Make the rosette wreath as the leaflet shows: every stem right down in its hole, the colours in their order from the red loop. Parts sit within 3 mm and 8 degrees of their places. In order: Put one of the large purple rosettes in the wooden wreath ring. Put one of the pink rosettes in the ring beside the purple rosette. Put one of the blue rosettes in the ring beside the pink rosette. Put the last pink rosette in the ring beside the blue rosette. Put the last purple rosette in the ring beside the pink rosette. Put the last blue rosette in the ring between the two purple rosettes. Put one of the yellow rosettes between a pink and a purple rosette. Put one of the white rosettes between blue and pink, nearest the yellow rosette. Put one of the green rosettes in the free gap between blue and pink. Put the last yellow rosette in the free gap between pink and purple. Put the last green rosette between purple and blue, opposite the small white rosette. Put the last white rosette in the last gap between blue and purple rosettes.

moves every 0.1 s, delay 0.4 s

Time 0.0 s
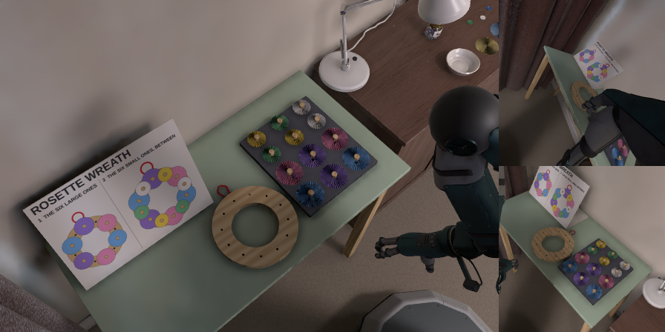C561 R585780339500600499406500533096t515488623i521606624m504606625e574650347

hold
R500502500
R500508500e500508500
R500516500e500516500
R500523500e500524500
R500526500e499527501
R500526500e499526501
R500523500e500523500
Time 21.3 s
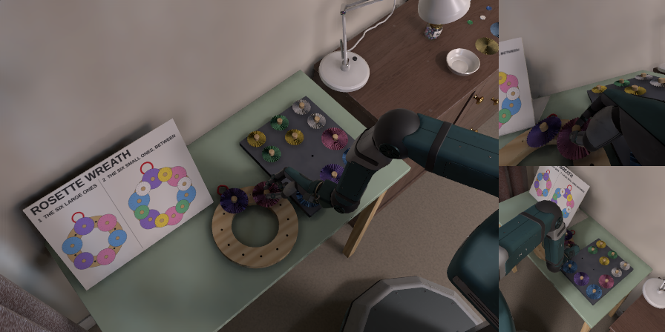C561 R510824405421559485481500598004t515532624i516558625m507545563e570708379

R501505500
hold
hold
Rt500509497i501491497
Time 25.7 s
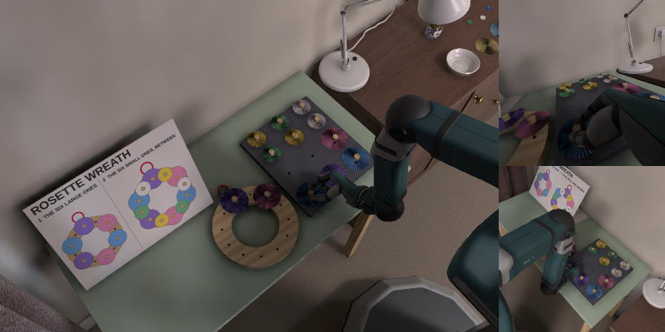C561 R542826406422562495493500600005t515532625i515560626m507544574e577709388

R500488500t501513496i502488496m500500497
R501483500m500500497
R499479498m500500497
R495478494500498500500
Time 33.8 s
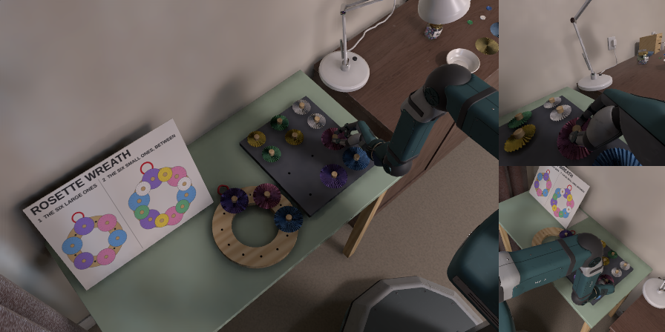C561 R564826453424561523529500596005t515532625i515560626m506544574e600709407

Rm500500497
R500496500t501511497m500500497
R500491500m500500497
R500485500
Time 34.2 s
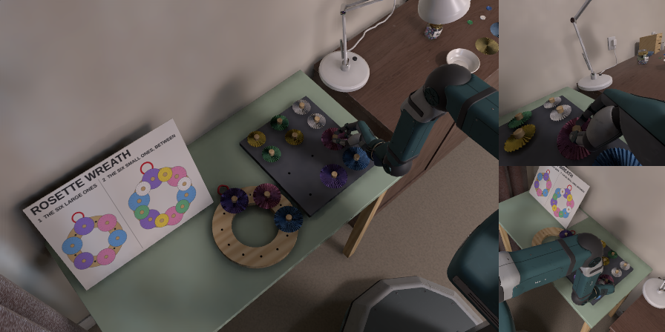C561 R564826453424561523529500596004t515532624i516558625m506544572e600709407

R500481499m500500497
R497478495500499500500
R494479489500498500500m500500497
R488484479500495500500
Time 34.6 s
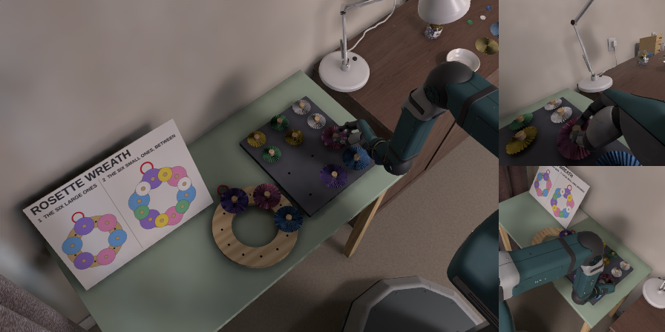C561 R564824453424561523529500596004t515532624i516559625m506544568e600707408

R482489468500493500500m500500497
R477494459500491500500
R473498453500490500500
R472500451500489501500
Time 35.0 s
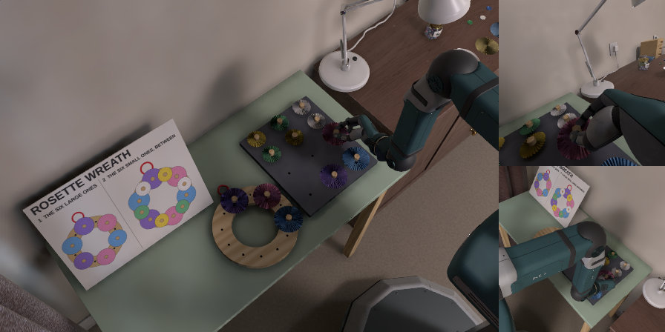C561 R562815450424561522528500596004t515532624i516559625m506544565e599698408

R472500449500488501500
R471500449500488500500
R471500449500487500500
R471501449500487500500
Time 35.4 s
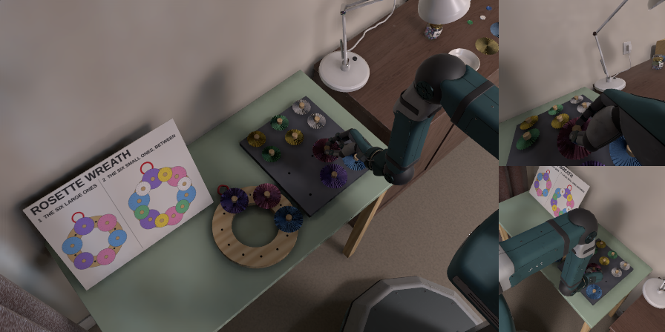C561 R553813432422561512515500599004t515532624i516559625m506544563e590695402

R471500449500487500500
R471500449500487500500
R472500449500487501500
R472501449500487500500
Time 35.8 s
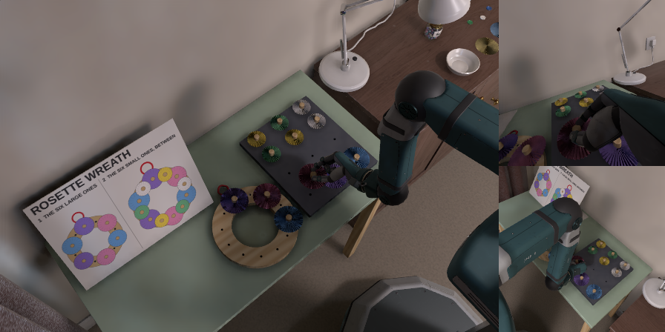C561 R542813411421561498497500600004t515532624i516559625m506544563e579696392

R472502449499487500500
R473505451499487500500
R475510455500488500500
R480513464500490500500
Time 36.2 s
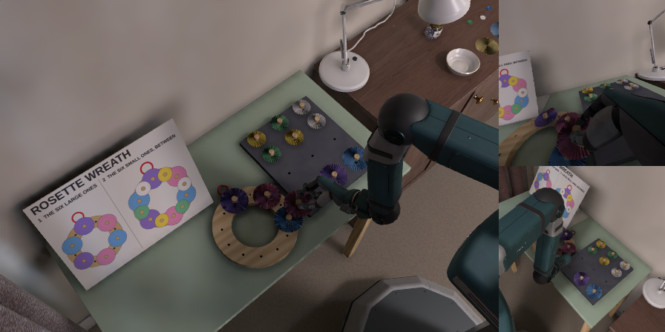C561 R530813390422561483478499598004t515532624i516559625m506544563e569696380

R485513474500493500500
R492511485t502511497m500501500
R497508493
hold
